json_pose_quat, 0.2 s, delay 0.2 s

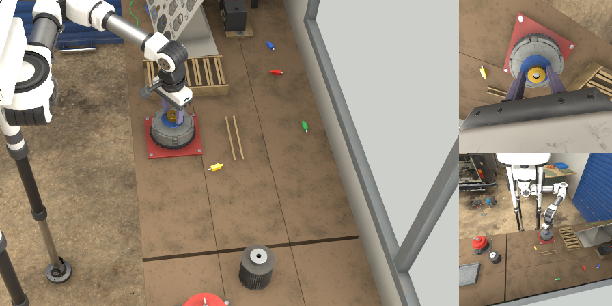R 570 197 900, 0 0 -100, -72 70 0, 43. Base. Camera 627 -1051 2274, 6 63 -78, 100 -2 6
{"arm": {"position": [0.570, 0.197, 0.900], "rotation": [0.002, -0.390, 0.921, 0.001], "gripper": 0.043}, "base": [0.000, 0.000, 0.000]}

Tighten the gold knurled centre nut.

{"arm": {"position": [0.570, 0.198, 0.900], "rotation": [0.000, -0.776, 0.631, -0.001]}}
